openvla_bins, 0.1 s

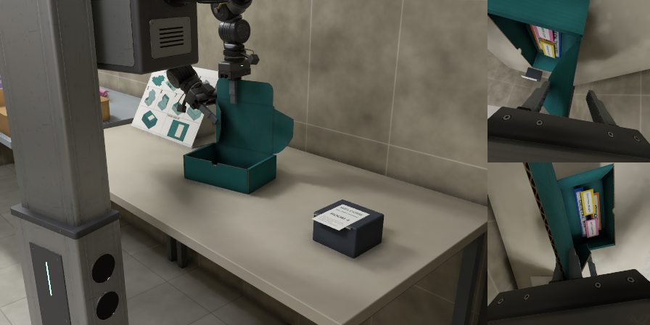R -27 -196 1571, 0 94 33, -56 28 -78, 3. L -70 -146 1617, 67 70 -26, 57 -26 78, 70. Base. Camera 1353, 0 -94 -34

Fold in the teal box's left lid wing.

128 128 128 128 129 128 1 128 128 128 128 127 128 162 128 128 128
